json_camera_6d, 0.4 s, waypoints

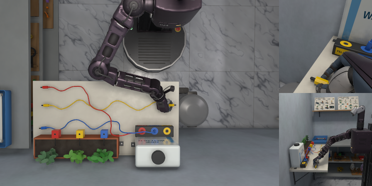R 168 66 1200, 52 -2 85, 1 100 2, 3, tips 13 28 105, 13 49 106, 5 37 56, -8 33 50, -18 33 45. Base. Camera 1207, 2 2 -100
{"arm": {"position": [0.168, 0.066, 1.200], "rotation": [0.855, 0.005, -0.519, 0.006, 1.000, 0.019], "gripper": 0.003, "thumb": [0.013, 0.028, 0.105], "index": [0.013, 0.049, 0.106], "middle": [0.005, 0.037, 0.056], "ring": [-0.008, 0.033, 0.050], "little": [-0.018, 0.033, 0.045]}, "base": [0.000, 0.000, 0.000]}

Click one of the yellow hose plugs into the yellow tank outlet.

{"arm": {"position": [0.167, 0.071, 1.179], "rotation": [0.920, -0.144, -0.365, 0.122, 0.989, -0.083], "gripper": 0.000, "thumb": [0.014, 0.037, 0.101], "index": [0.015, 0.040, 0.103], "middle": [0.005, 0.037, 0.054], "ring": [-0.008, 0.034, 0.048], "little": [-0.018, 0.034, 0.044]}, "base": [0.000, 0.000, 0.000]}
